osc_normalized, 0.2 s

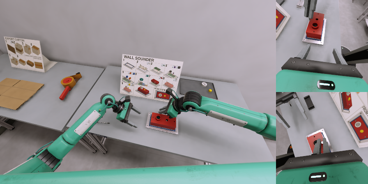R 481 -158 104, 28 49 -83, 87 -50 0, 8. L 448 -13 82, -19 -74 -65, -97 26 -1, 81. Base. Head -2 49. Camera 133 -4 684, 66 -3 -75, -4 -100 0

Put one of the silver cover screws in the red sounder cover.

[-0.011, 0.032, -0.003, 0.000, 0.000, 0.000, 1.00, 0.000, 0.000, 0.000, 0.000, 0.000, 0.000, -0.47, 0.000, 0.000, 0.000, 0.000, 0.000]
